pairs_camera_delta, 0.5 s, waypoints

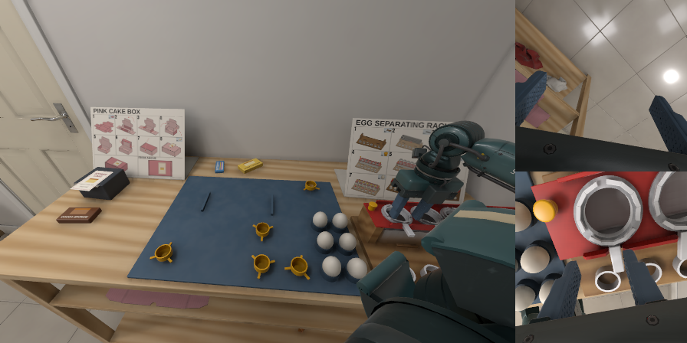R 378 108 482, -1 82 57, 100 5 -5, 46. L -553 296 108, 0 81 58, -86 29 -41, 110. Base. Head -31 35. Camera 512, 0 -81 -58

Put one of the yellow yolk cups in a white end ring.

R: position x=-101 y=-96 z=+127 rotation rx=+0.1 ry=+0.3 rz=-0.4 grip=+8 | L: position x=+0 y=+0 z=+0 | base forward=+0 left=+0 turn_left=+0.0
